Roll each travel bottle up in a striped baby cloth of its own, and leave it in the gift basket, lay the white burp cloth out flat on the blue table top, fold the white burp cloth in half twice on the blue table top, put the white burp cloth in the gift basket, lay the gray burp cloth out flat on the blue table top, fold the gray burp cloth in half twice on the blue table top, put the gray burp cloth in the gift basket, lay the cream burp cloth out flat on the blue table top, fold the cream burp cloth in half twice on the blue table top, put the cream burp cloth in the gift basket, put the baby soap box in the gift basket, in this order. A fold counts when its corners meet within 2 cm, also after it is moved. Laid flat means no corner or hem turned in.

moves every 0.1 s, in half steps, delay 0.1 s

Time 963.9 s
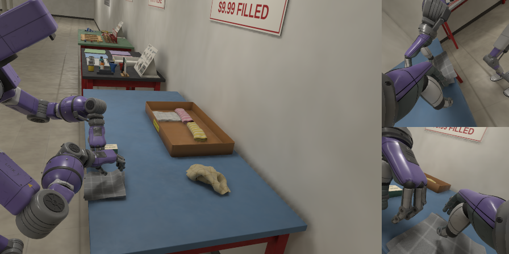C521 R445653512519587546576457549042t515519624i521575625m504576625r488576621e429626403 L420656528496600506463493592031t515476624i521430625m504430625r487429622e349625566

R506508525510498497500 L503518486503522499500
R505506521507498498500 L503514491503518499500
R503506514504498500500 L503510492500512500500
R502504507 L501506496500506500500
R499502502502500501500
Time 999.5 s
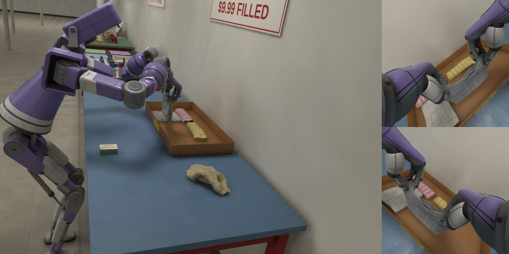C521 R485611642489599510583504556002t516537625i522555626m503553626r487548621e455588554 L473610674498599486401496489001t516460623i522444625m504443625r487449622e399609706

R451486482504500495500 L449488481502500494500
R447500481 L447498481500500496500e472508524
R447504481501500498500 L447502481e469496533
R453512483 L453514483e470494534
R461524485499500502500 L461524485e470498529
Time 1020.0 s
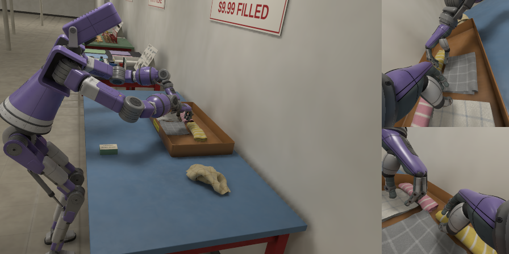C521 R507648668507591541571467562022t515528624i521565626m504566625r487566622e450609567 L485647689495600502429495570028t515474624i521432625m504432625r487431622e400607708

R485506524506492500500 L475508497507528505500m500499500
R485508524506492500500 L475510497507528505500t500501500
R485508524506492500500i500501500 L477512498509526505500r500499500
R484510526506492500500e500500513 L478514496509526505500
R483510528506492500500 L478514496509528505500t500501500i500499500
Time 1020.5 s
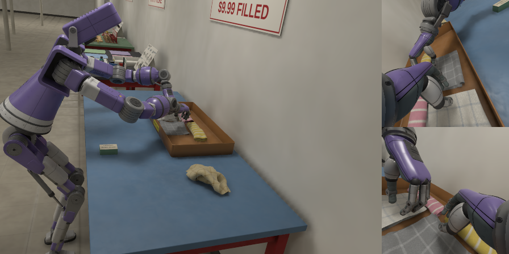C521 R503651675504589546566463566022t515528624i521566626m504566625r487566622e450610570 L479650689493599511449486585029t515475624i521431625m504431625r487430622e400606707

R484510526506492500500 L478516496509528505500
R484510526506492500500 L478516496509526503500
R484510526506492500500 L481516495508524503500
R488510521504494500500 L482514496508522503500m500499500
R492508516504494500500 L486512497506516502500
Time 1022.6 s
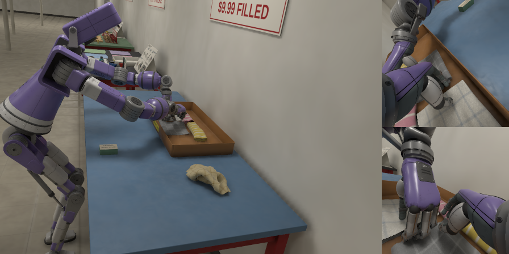C521 R498654682500586551561459568022t515528624i521566626m504566625r487566622e449611576 L477660688494598518472481594031t515476624i521430625m504430625r487430622e404607702

hold
L500502500
hold
L500504500
hold
L500504500
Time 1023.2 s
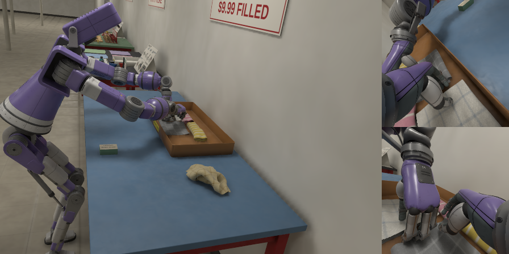C521 R498654682500586551561459568022t515528624i521566626m504566625r487566622e449611576 L477660688494598518472481594031t515476624i521430625m504430625r487430622e404607702

hold
L500502500
L500502500
hold
hold
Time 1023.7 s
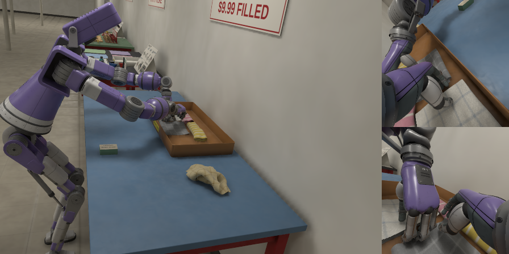C521 R498654682500586551561459568022t515528624i521566626m504566625r487566622e449611576 L477661688494598518472481594031t515476624i521430625m504430625r487430622e404608702

hold
R500502500 L500502500
R499504502
R499506502 L500502500
R500508500 L500502500
R500510500
R499510502 L500502500
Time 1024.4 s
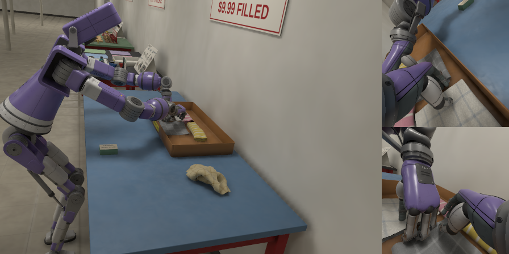C521 R498655682500586551561459568022t515528624i521566626m504566625r487566622e448612577 L477661688494598518472481594031t515476624i521430625m504430625r487430622e404608702

R499510502 L500504500
R500508500
R500506500 Li499499500
R502506501
hold
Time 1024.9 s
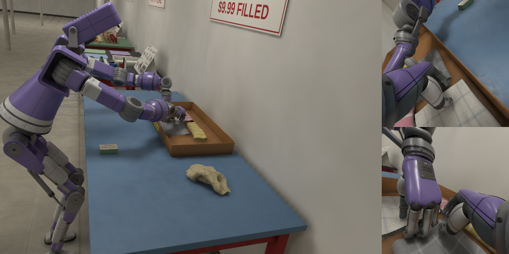C521 R498657682500586551561459568022t515528624i521566626m504566625r487566622e448613577 L477661688495598518472481594030t515476624i521431625m504430625r487430622e404608702

hold
Li500498501
hold
R500500500 Lm500499501
hold
R500500500
hold
L500502500i501497500
R500502500
R500506500
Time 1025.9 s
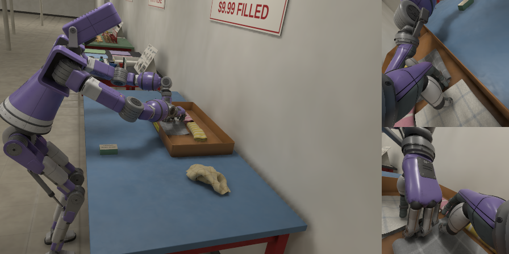C521 R498658682500586551561459568022t515528624i521566626m504566625r487566622e448613577 L477661688495598518472481594031t515476624i521430625m504430626r487430622e404608702

R500508500 L500504500i500498501
R500506500 Lm500499500
R500506500
R502506501 L499502502
hold
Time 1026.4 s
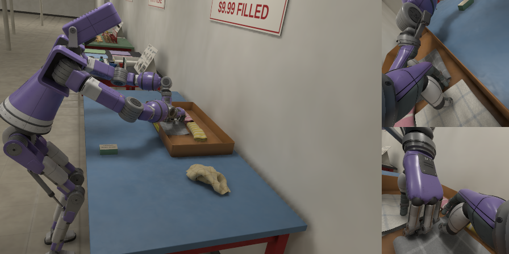C521 R498659682500586551561459568022t515529624i521566626m504566625r487566622e448613578 L477661688495598518472481594031t515476624i521430626m504430626r487430622e404608702

R504502501 L500504500
R506502502 L500504500
R508502503t500499501 Li500498500m500500499
R508502501
R506502500
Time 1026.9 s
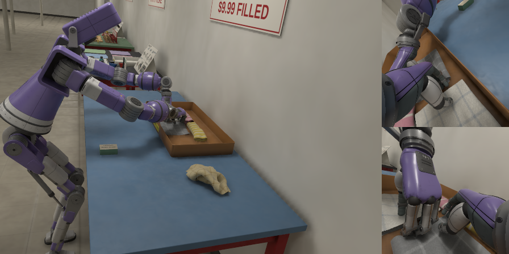C521 R500659683500586551561459568022t516528625i521566626m504566625r487566622e448613579 L477661688495598518472481594031t515476624i521430625m504430625r487430622e404608702

R506502502
R506502502 Lm500500501
R508502501t498499500
hold
R504502501
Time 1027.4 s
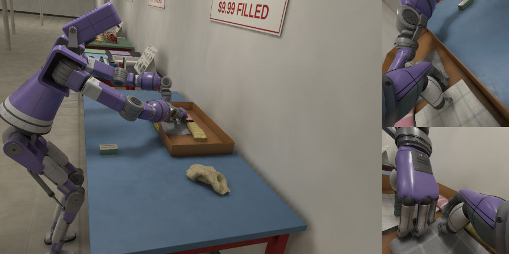C521 R501659683500586551561459568022t516528625i521566626m504566625r487566622e448613581 L477661688495598518472481594031t515476624i521430625m504430625r487430622e404608702

L500502500
Rt497499500 Li499498500
hold
L500504500
Rt497498499
Li500499500
Li501499500m500500499
R502500501
R502496501
R500492500t499499501 Li500499501
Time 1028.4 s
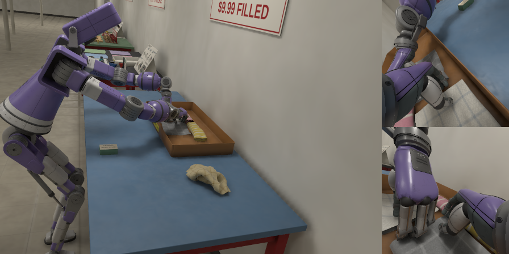C521 R501659683500586551561459568023t514528624i521566626m504566625r487566622e448613581 L477661688495598518472481594031t515476624i521430625m504430625r487430622e404608702

R501484498 Lm500500501
R501478498t501500501 L499502502
R505476493498502499500t501501500e511478487
R506476489496504500500t501501500
R508478484493508502500t501501500
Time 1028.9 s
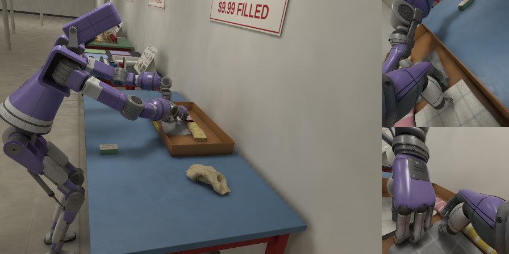C521 R502654682501586550562460568024t514527625i521566626m504566625r487566622e450609578 L477661688495598518472481594031t515476624i521430626m504430625r487430622e404608702

R510486478491512501500
R513488477489512500500 Li501499500
R515492476489514500500
R512494479489512500500
R509496480491510501500
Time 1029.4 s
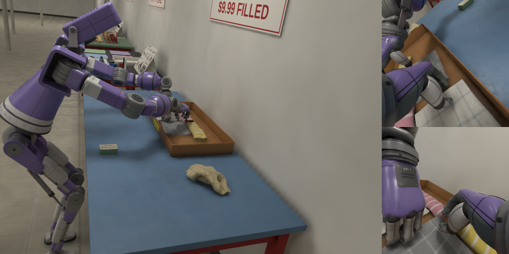C521 R505651676505590543569466564023t515528625i521566626m504566625r487566622e451608574 L477661688495598518472481594031t515476624i521430625m504430625r487430622e404608702

R509498486494508500500
R506500489496506500500
Li500499500
hold
hold
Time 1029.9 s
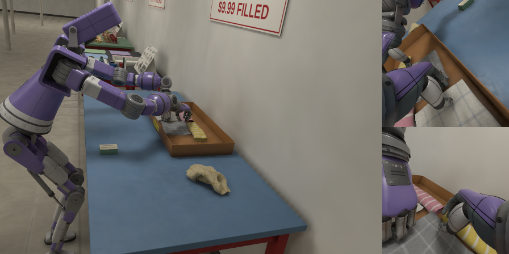C521 R506651673507592538572469562023t515528625i521566626m504566625r487566622e451607573 L477661688495598518472481594031t515476624i521430625m504430625r487430622e404608702

R499500504 Li499499501
R497500508503496499500
R494502511504494500500
R493504512506492500500 Li500499500
R492506516508490501500
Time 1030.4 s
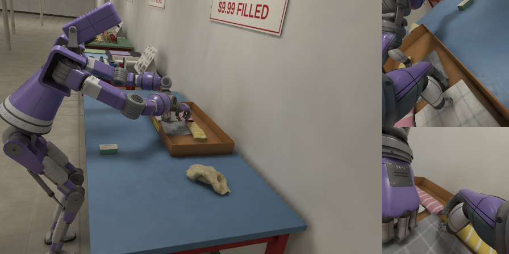C521 R505651675505591542569467564023t515528625i521566626m504566625r487566622e451608574 L477661688494598518472481594031t515476624i521430626m504430625r487430622e404608702

R491506520511488500500
R488508521511488500500
R489510519509488499500
R491514518507490498500
R493514519507492498500e498498516
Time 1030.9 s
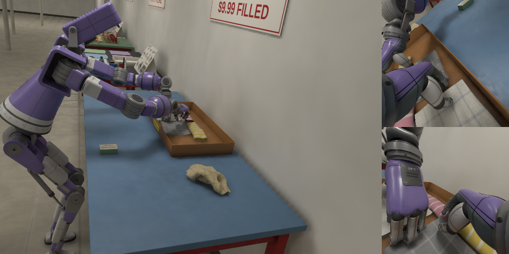C521 R503653680502587549563461567023t515528625i521566626m504566625r487566622e450608577 L477661688494598518472481594031t515476624i521430625m504430625r487430622e404608702

R494518517506494500500
R495518513
R497520509502498501500
R499518508
R500514504
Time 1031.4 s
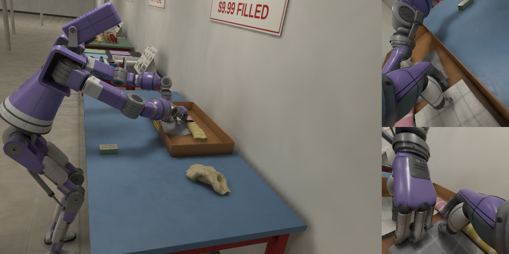C521 R501658684500586552561459568023t515528625i521566626m504566625r487566622e448610581 L477661688494598518472481594031t515476624i521430625m504430625r487430622e404608702

R501510503
hold
hold
hold
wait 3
R504500500
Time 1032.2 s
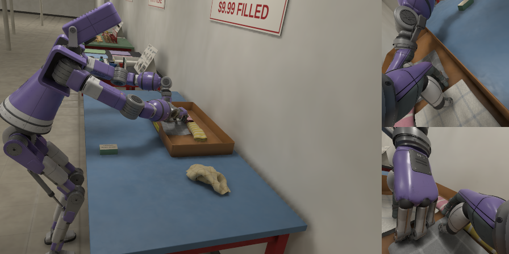C521 R501659684500586552561459568023t515528625i521566626m504566625r487566622e448611582 L477661688495598518472481594031t515476624i521430625m504430625r487430622e404608702

hold
R506502502
R506502502
R506500500
R506500500
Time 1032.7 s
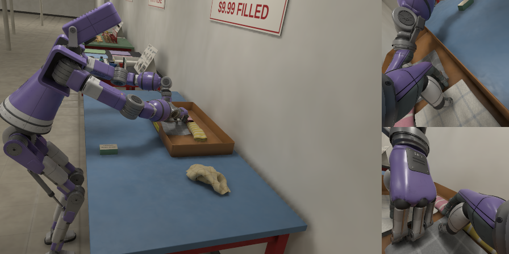C521 R503659684500586552561459568023t515528625i521566626m504566625r487566622e447612583 L477661688495598518472481594031t515476624i521430625m504430625r487430622e404608702

R506500500
hold
R502500501
hold
hold
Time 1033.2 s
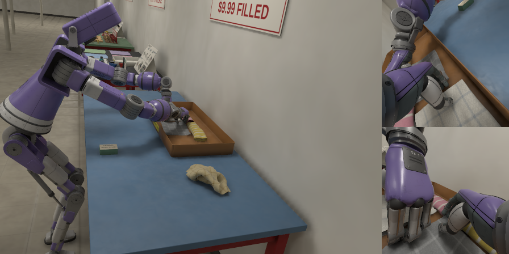C521 R503659684500586552561459568023t515528625i521566626m504566625r487566622e447612584 L477661688495598518472481594031t515476624i521430625m504430625r487430622e404608702

hold
R502494501 L499498502i501499500
R502488501r501501500 L499488502
R502478501498500499500 L501476503
R501474498497500501500r500501500 L501466503500496500500i499501500
R503472492493504502500 L500466506498486499500i499501500
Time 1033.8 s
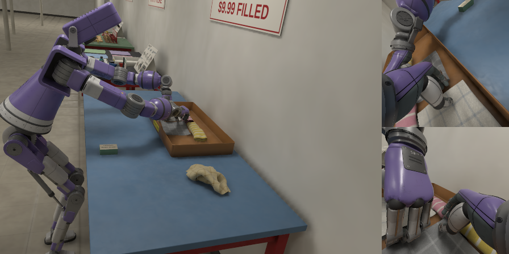C521 R504655684500586551561460568023t515528625i521566626m504566625r488566622e449609583 L477657688494598518471481594031t515476624i522429625m504430625r487430622e403606703

R503478486489508502500e523452483 L502470507496474499500
R504482482487508501500e521452484 L504478508496468499500
R506488479487510501500t500499500i500501500m500501500 L505484508496468499500
R505490481487510501500 L506486507497468497500
R505492481487510501500 L504490506497468497500
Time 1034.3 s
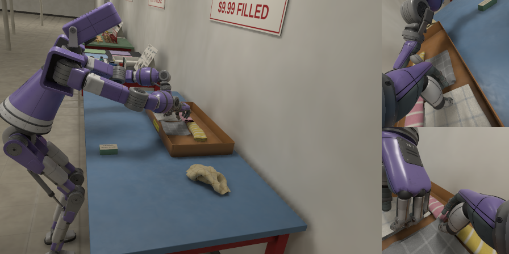C521 R505651679503591541566468568024t515527625i521566626m504566625r487567622e453600579 L478651690492599513447484583031t515476624i521430625m504430625r487430622e399607708

R504492482487508501500 L504490506497470497500
R505490481487508501500r500501500 L505488508497468497500
R505490481488508504500 L505488508497468497500
R503488480488508504500 L504488508497468497500
R504488478489510502500 L505486508497468497500
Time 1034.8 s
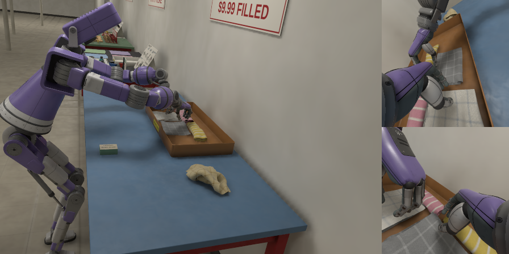C521 R506648674503595530572477565025t515527625i521567626m504567625r487568622e454596577 L479648692491599508425488565031t515476624i521430625m504430625r487430622e395609711

R502488477489510502500t500499500m500501500 L507486509498468495500
R500488477488508504500 L507488511498468495500
R498488476490508505500 L507488511497468497500
R498490476490508503500 L507488509497470497500e490496511
R496490475490508503500i500501500e505478487 L507488511500468496500
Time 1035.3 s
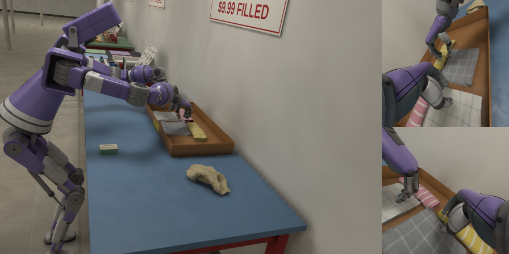C521 R506646667503598520578485561026t515526625i521567626m504568625r487568622e455592574 L481645694493600503409492541031t515476624i521430625m504430625r487430622e392610714

R496488477490506503500 L507488511500468496500
R494490475490506503500 L507490511500468496500
R494492476492506504500 L507492511499472497500
R495494479493506502500 L507494509499478497500
R497494486495504502500 L506496507499482497500
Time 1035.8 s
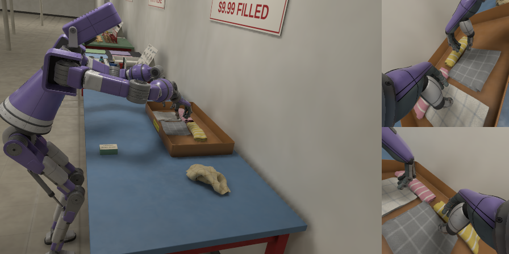C521 R505643660501599513582492557026t515526625i521568626m504568625r487568622e456588571 L483642697496600501401496515031t515476624i521430625m504430625r487430622e390610715

R499496491 L503498503501488498500
R500498496497500501500 L501498503500492500500
L500500500500498500500
L500500500
hold
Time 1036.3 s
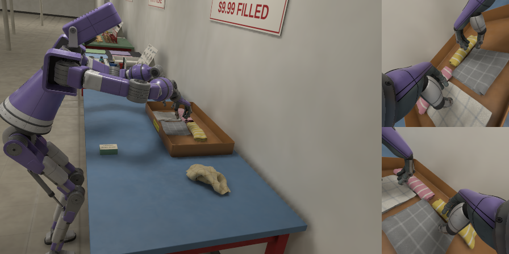C521 R505643659501599511582493557026t515526625i521568626m504568625r487568622e456588570 L483642698497600501401497510031t515476624i521430625m504430625r487430622e390610715

R500498500r500501500 L500498500
R498490495 L496492500500498500500
R497480490498502499500t500499500i500501500m500501500r500501500 L491482501501494498500r500499500
R495466483 L485468501501492498500
R491456478496502500500t500498500i500501500m500502500r500501500 L479460499499490497500t500501500i500499500m500499500
R488448470494502500500i500501500 L474452497500488496500
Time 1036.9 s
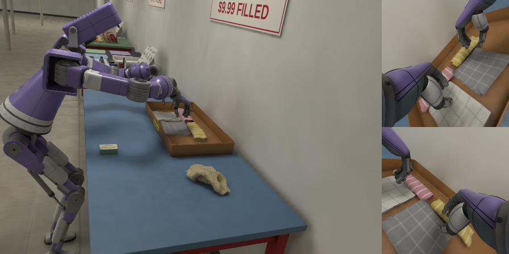C521 R504636656501600509583494556029t515525625i521569626m504569625r487569622e456584567 L480636698498600500400498504031t515476624i521430625m504430625r487429622e388609717

R483446464494502500500t500498500i500502500r500502500 L469448497500486496500r500499500
R479450454494502500500i500501500m500501500e498464459 L464450493501488498500
R474458448493502502500i500501500 L461460490500490500500t500501500
R470464442 L460466487500490500500
R466472441495500502500t500499500i500501500m500501500r500501500 L457474489500492500500i500499500m500499500
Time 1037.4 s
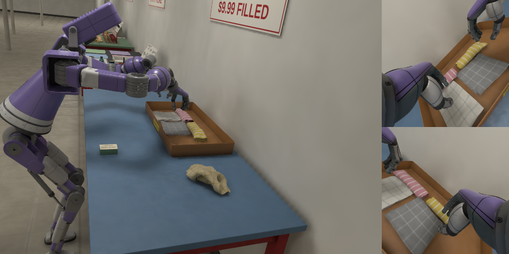C521 R499625645501600504584497554032t515523625i521570626m504570625r487571622e455577555 L472625696500600501400500494033t515477624i521429625m504429625r487428622e384607721

R465478438495500502500 L458478487500494500500
R463480439m500501500 L460482487499496502500
R461486439497502501500 L462484486499496502500
R462488441497502501500t501499500i500501500r500501500e478488443 L462488486t500501500r501499500
R464492446 L464492487
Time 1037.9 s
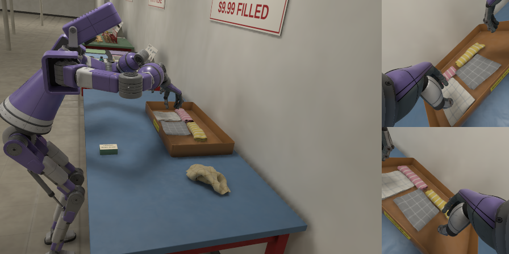C521 R489620629501600501584498554034t514523625i521571626m504571625r487572622e451574539 L461620692500600501401501489034t515478624i521428625m504428626r487428622e379607724

R470496455497500501500 L470496489
R476498466 L479498492500498500500
R485500477 L488500493e492494505
R492500486499500502500 L493500495
hold
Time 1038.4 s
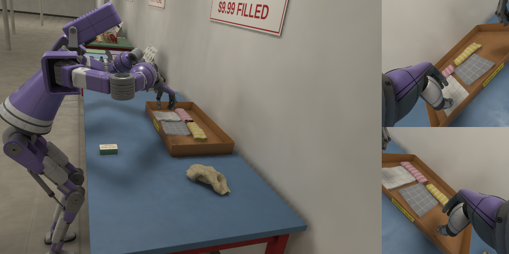C521 R482619619501600500584499554035t515522625i521572626m504571625r487573622e447574531 L455619690501600501401501488035t515478624i521428625m504428626r488427622e376606725

hold
hold
hold
B500499500
B500497500
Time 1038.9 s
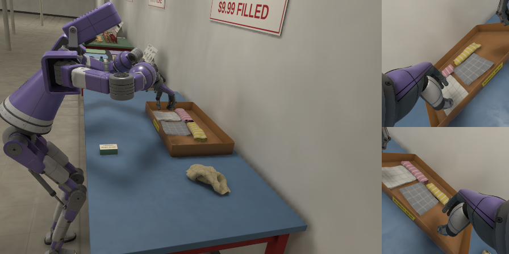C521 R482619619500600500584500554035t515522625i521572626m504571625r487573622e447574531 L455619690500600501401500488035t515478624i521428625m504428626r488427622e376606725

B500494500
B500491500
B500488500
B499485500
B499483500
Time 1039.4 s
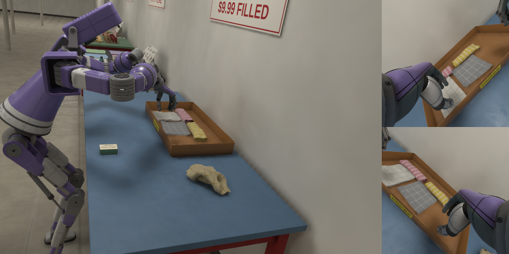C521 R484619614500600500584500554035t515522625i521572626m504571625r487573622e448574526 L457619685500600501401500488035t515478624i521428625m504428626r488427622e378606721

B499481500
B499478500
B499476500
B499474500
B499473500
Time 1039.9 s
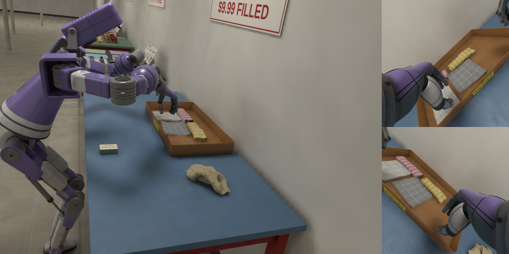C521 R487619603500600500584500554035t515522625i521572626m504571625r487573622e452574515 L460619674500600501401501488035t515478624i521428625m504428626r488427622e382606709

B499471500
B499469500
B499467500
B499465500
B499463500
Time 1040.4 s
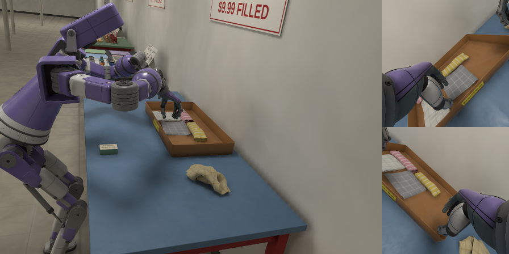C521 R493619587500600500584500554035t515522625i521572626m504571625r487573622e457574499 L466619658500600501401501488035t515478624i521428625m504428626r488427622e387606694

L500500500 B498462500
B498461500
B498460500
B499460500
B499459499
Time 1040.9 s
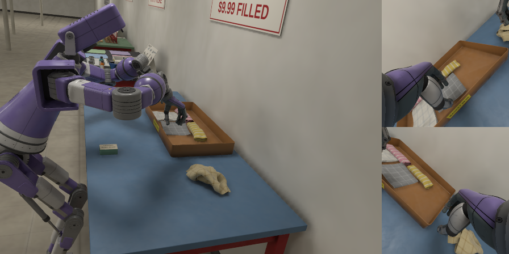C521 R499619567500600500584500554035t515522625i521572626m504571625r487573622e463574479 L472619639500600501401501488035t515478624i521428625m504428626r488427622e393606674

B499460499
B498459500
B498459500
B498458500
B499458500
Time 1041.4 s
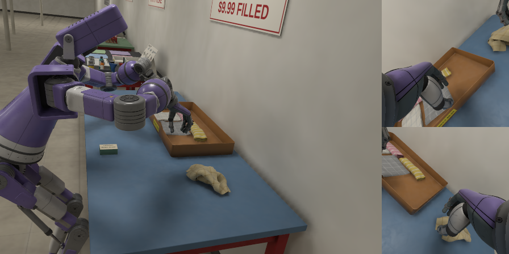C521 R506619546500600500584500554035t515522625i521572626m504571625r487573622e470574459 L479619618500600501401501489035t515478624i521428625m504428626r488427622e400606653

B499459500
B499460500
B498461500
B498462500
B499463500
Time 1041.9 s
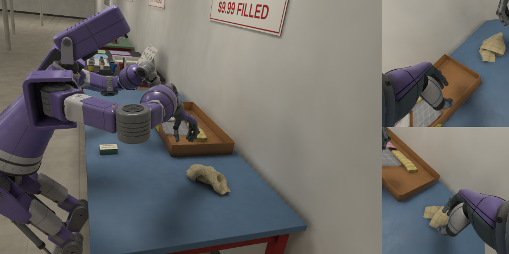C521 R512619526500600500584500554035t515522625i521572626m504571625r487573622e477574439 L485619598500600501401500489035t515478624i521428625m504428626r488427622e407606633

B499464500
B499466500
B499468500
B499470500
B498471500
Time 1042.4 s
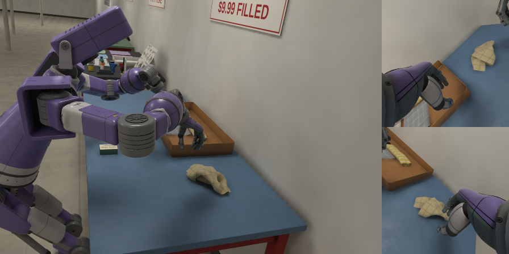C521 R518619509500600500584500554035t515522625i521572626m504571625r487573622e482574422 L491619581500600501401500489035t515478624i521428625m504428626r488427622e412606616

B499473500
B499475500
B499477500
B499480500
B499482500
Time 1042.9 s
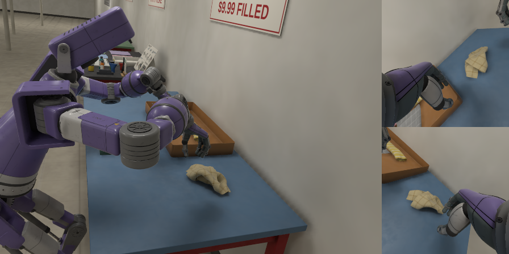C521 R522619497500600500584500554035t515522625i521572626m504571625r487573622e486574409 L495619568500600501401500489035t515478624i521428625m504428626r488427622e416606604

B500484500
B500486500
B500489500
B499492500
B499495500
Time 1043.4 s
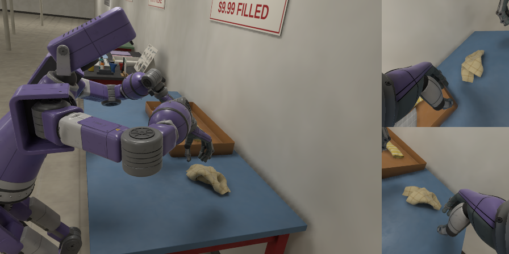C521 R524619491500600500584500554035t515522625i521572626m504571625r487573622e488574403 L497619562500600501401500489035t515478624i521428625m504428626r488427622e418606598

hold
hold
hold
R498500510500504500500m500501500 L497500503
R498502523500506500500t500499500i500501500r500501500 L493502506
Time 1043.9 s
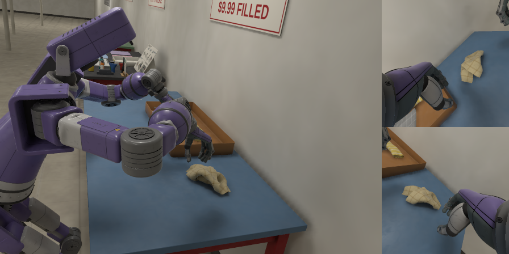C521 R524619491500600500585500553035t515522625i521572626m504572625r487573622e489574403 L497619562500600501401500489035t515478624i521428625m504428626r488427622e418606597

R497504537500510500500 L488504510500502500500
R495506549500514500500t500498500m500501500 L484504513
R495508560499518502500t500499500 L481504517500504500500
R494512568499522502500t500498500i500501500m500502500r500501500 L479506518499504502500
R493516572500522500500t500499500e525498584 L478506520497504501500
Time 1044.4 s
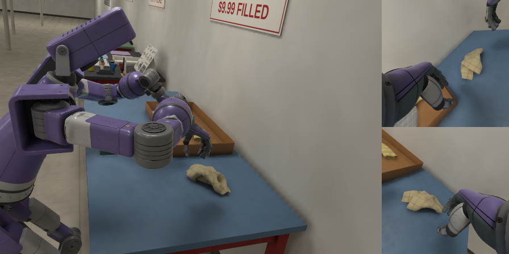C521 R523621504499600500592501540038t515520625i521573626m504573626r487574622e495574418 L493620565500600501400500491035t515478624i521428625m504428626r488427622e412606600

R492520569500522500500t500498500i500502500m500502500r500502500 L478504520498504499500
R492522569500524500500t500499500 L475506521500504500500
R492526567500524500500t500498500i500502500 L476506519
R492528567500524500500t500499500 L478506520500504500500
R492532563499524502500t500499500m500501500r500501500 L478504520
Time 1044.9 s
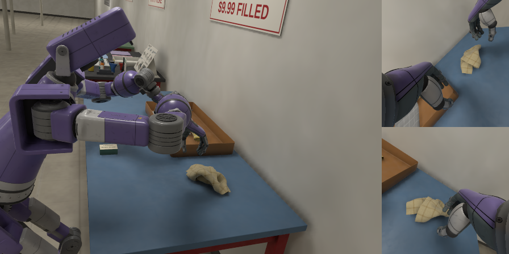C521 R521627522498600500598502520042t515518624i521576626m504575626r487576622e498577441 L487621570500600500400500494035t515478624i521428625m504428626r488427622e403605603

R492536563500524500500t500499500e494514585 L478504520500504500500
R492542561500524500500i500501500m500502500r500502500 L479506518
R493544555500522500500t500499500 L481506517500502500500
R493548553500522500500t500498500i500501500 L481504517500502500500
R494552551500522500500 L479504516500504500500
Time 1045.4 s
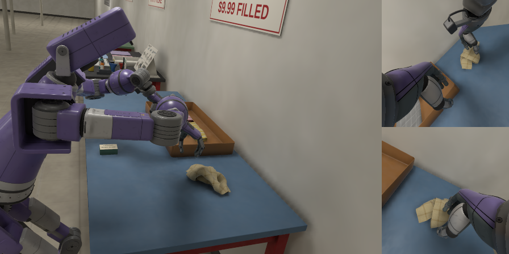C521 R519638538497600500600503499045t515517624i522577626m504577626r487578622e495583462 L481623575500600500400500497035t515478624i521428625m504428626r488427622e394602605

R493552549500522500500i499501500r500501500 L481504517
R494548540500520500500 L484504513
R495542532500516500500 L488504510500502500500
R495534524500512500500 L491502507
R496524518501508498500 L493502506
